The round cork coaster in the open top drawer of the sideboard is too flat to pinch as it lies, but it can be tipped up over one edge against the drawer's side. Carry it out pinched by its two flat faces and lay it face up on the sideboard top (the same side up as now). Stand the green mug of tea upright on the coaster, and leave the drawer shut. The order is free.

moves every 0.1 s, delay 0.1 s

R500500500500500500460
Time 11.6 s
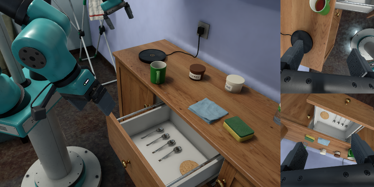C537 R475587355543590512420531551094 L481580497543590488420531448094

R502502501499499500460
R504505502498496500460
R509510505496491500460
R515516508493486499460
R520522511491482499462
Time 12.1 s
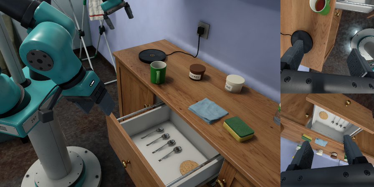C537 R478591357542590512415534541062 L481580497543590488420531448094

R522525513490479499500
R526529515488475499500
R528532516486473499500
R529534517486471499500
R531536518485469498500
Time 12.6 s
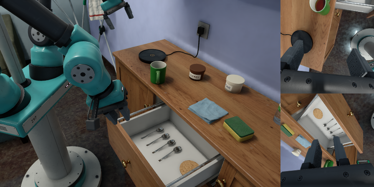C537 R493608366538592509409539486028 L481580497543590488420531448094

R532536518485470498500
R532536518485470498500
R532535517485470498500
R533536517485469498500
R533536517485469499500
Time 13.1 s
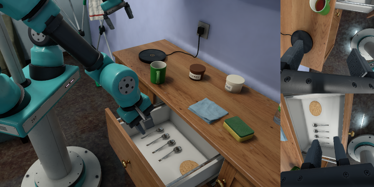C537 R511628376536593504436528429028 L481580497543590488420531448094

R532535517485470499500
R533536518485470498500
R533536517485469498500
R533535515486470498500
R534535512486470498500
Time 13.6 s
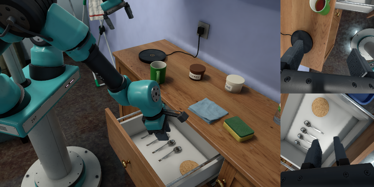C537 R527646385537593499481507402028 L481580497543590488420531448094

R534537508485470498500
R534537504485471498500
R533539501487474499500
R531540501489478499500
R528544500492485499500
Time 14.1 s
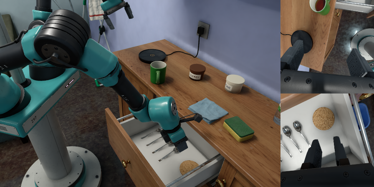C537 R545666388540591496533481408028 L481580497543590488420531448094

R525548498496492499500
R519542497
R511528497
R506515498
R503505499500500499500
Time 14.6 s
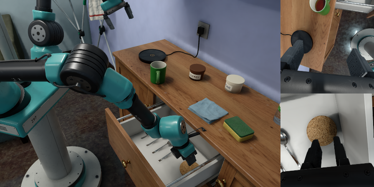C537 R554687388541591496543476413028 L481580497543590488420531448094

hold
hold
R500502499
R501509499
R503518499
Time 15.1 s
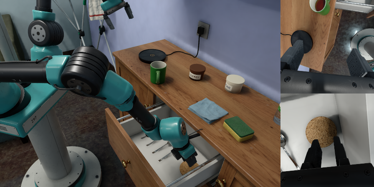C537 R555688388542591496543476413028 L481580497543590488420531448094

R504524499
R504525499
R503521499
R502514499
R501507500
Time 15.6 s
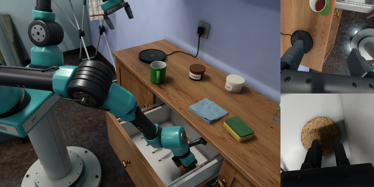C537 R556699387542591496543476413028 L481580497543590488420531448094

hold
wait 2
R500501500
R500503500
R500504500
R500505500
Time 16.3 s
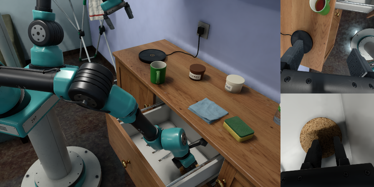C537 R557701387542591496543476413028 L481580497543590488420531448094

R500505500
R500500500
hold
hold
hold
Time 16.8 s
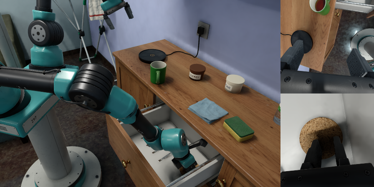C537 R557702388542591496543476413028 L481580497543590488420531448094

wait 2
R500501500
R500502499
R498502498499501502500
R494502495497502504500
R489503492495502507500
R485503488493503510500
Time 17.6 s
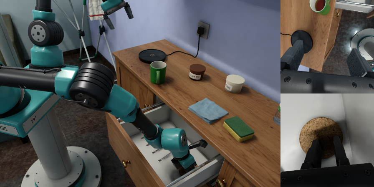C537 R554702385537593492542475413028 L481580497543590488420531448094

R481504487491504513500
R479504485491505514500
R480503486491505513500
R481502488492504512500
R486501491494503509500
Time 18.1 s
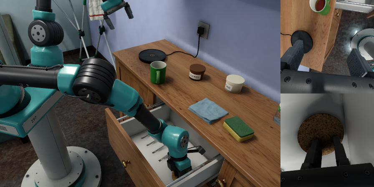C537 R545703379516596476542472414028 L481580497543590488420531448094

R492500494496502506500
R495496499
R495493505501500502492
R489494520506500503500
R481498535511500505500
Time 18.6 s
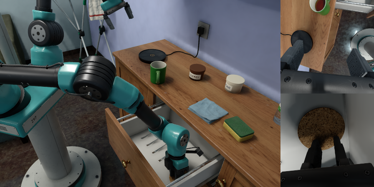C537 R541701378507596474542473413024 L481580497543590488420531448094

R477501541514500506500
R480503535514500507500
R488504523513500507500
R494505510511500505500
R498503503507501503500
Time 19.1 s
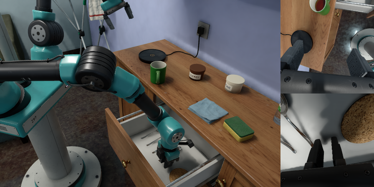C537 R531703395496600497544499410020 L481580497543590488420531448094

R500501501
hold
hold
R504500500500497499504
R509501501501495497500
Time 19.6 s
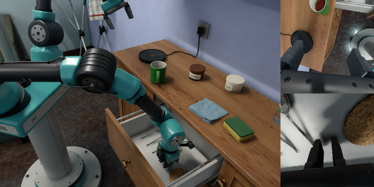C537 R531703396494600501544504410022 L481580497543590488420531448094

R510501502502494497500
R509501501501495497500
R506501501501497498500
hold
hold
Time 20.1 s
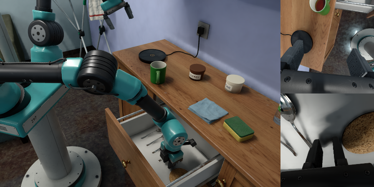C537 R535704396498600503551504414024 L481580497543590488420531448094

hold
R500501499
R500503500
R500504500
R500505500
R500505500
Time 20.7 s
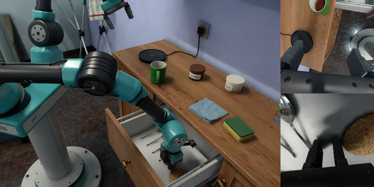C537 R535705396498600503551504414024 L481580497543590488420531448094

R500505500
R500505500
R500500500
hold
hold
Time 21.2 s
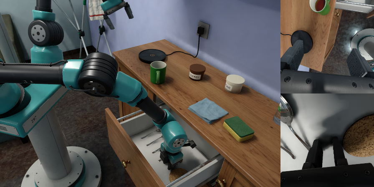C537 R535706396498600503551503414024 L481580497543590488420531448094

hold
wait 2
R500500499500500500504
R501500498
R502499497
R502499496
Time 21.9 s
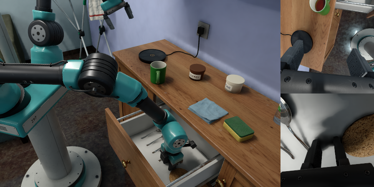C537 R536706396498600503551504414028 L481580497543590488420531448094

R503500496
R503501496
R503500496
R502500496
R502500496
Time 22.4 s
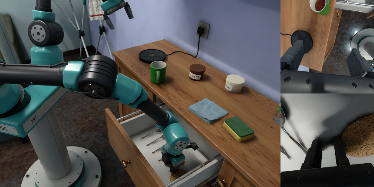C537 R537706393498600503551504414028 L481580497543590488420531448094

R503500495
R504500494
R500500501
hold
hold
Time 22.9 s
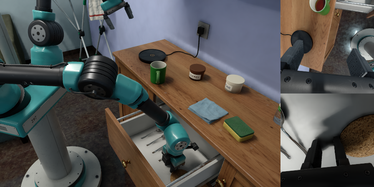C537 R537706393498600503551504414028 L481580497543590488420531449094

hold
R500500499
hold
R501500498
R502500497
R503500497
hold
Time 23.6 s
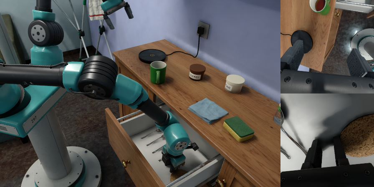C537 R537706393498600503551504414027 L481580497543590488420531448094

R502500497
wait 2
R502498497497500498500
R502495497495500497500
R503492496493500496500
R503490496491500495500
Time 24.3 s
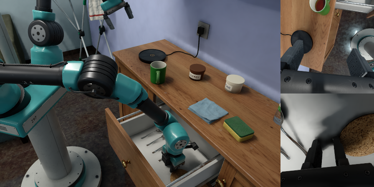C537 R537705393500600499551499414027 L481580497543590488420531448094

R504489494490500494500
R504488494489500493500
R504489493489500493500
R505488491489500493500
R505490490490500493500
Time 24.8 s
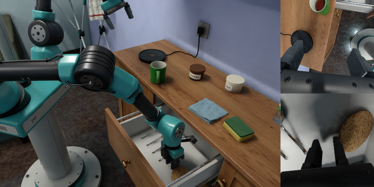C537 R538699392509598483550481416027 L481580497543590488420531448094

R506491489491500494500
R506492488491500494500
R506493488490500494500
R506494487491500495500
R507495487491500495500
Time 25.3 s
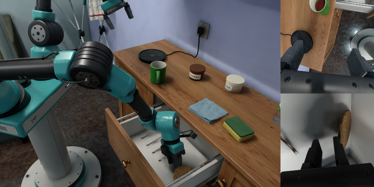C537 R540693388521592466547460421028 L481580497543590488420531448094

R507497486491501495500
R507499487492500495500
R505502491496500497500
R502504495
hold
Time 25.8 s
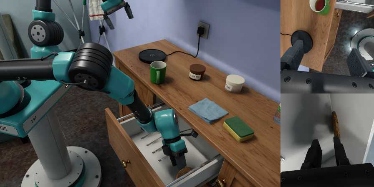C537 R544689383528583453543445428028 L481580497543590488420531448094

hold
R502502492495500497500
R505499488489500494500
R506497488488500493500
R506495490489500494500
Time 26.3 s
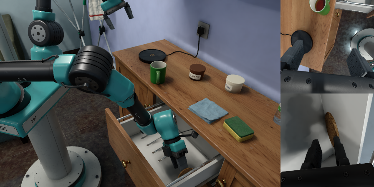C537 R545688380533576444538435435028 L481580497543590488420531448094

R505493491493500496500
R505492493
R503495495501500501500
R502501498503500502500
R500508501507500504500
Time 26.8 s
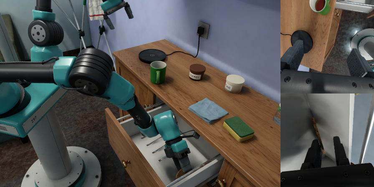C537 R547685376536570439536429440028 L481580497543590488420531448094

R499513502510499505488
R499513502511500506500
R499511501510500506500
R500507501
hold
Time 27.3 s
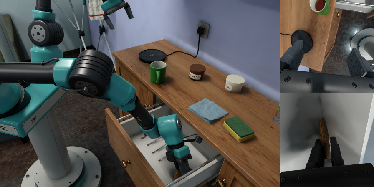C537 R547691377529583452542444429016 L481580497543590488420531448094

R500500500
R500499500500500500484
hold
hold
hold
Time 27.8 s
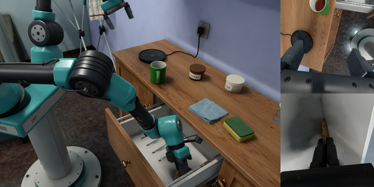C537 R547691377529583452543444429005 L481580497543590488420531448094

hold
hold
R499496502
R497491504500499500500
R495483509500498501500
R492477512500497501500
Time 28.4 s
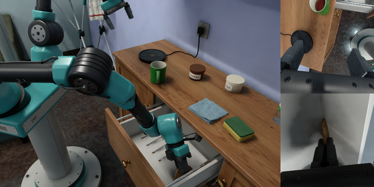C537 R546688378529583452543444429004 L481580497543590488420531448094

R489468512500496501500
R486465509500496502500
R481459507501495503500
R477455504501494504500
R475452501502492505500
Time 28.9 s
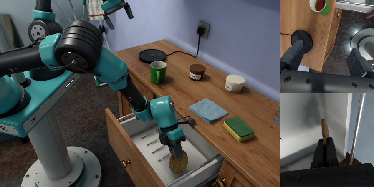C537 R537667383531584455552446434004 L481580497543590488420531448094

R474452501503490506500
R476453502503488506500
R479455506503486506500
R486461517503484505500
R495467528503483504500
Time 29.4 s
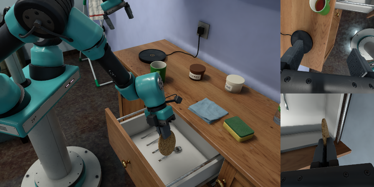C537 R525642387531589467572455447004 L481580497543590488420531448094

R503473537502483502500
R507475544502482501500
R509477547502481500500
R511477548502480499500
R515482547502481499500
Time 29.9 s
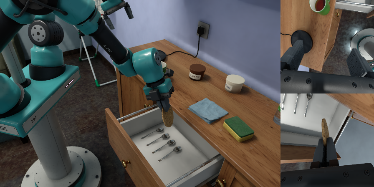C537 R529629410538591483587458473004 L481580497543590488420531448094

R519487546502482498500
R525493546502482497500
R530497545502483496500
R534500545502483495500
R534501545502484494500
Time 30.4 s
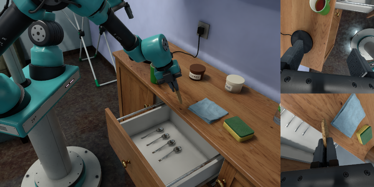C537 R541625433545589498589455499004 L481580497543590488420531448094

R530504540501486495500
R525507533501488496500
R516512520501493498500
R508515509500497500500
R502513502
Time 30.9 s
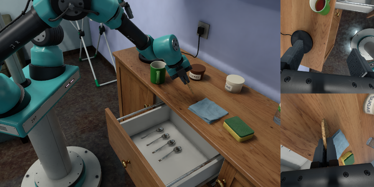C537 R553629450550586509585449516004 L481580497543590488420531448094

R500510500500500501500
hold
R500502500
R500500500
hold
hold
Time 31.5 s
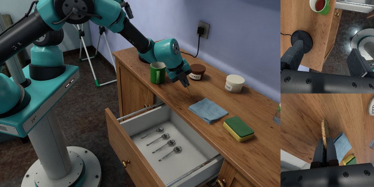C537 R553633450549587509585450516004 L481580497543590488420531448094

R500502500
R500504500
R500505500
R500504500
R500504500
R500505500
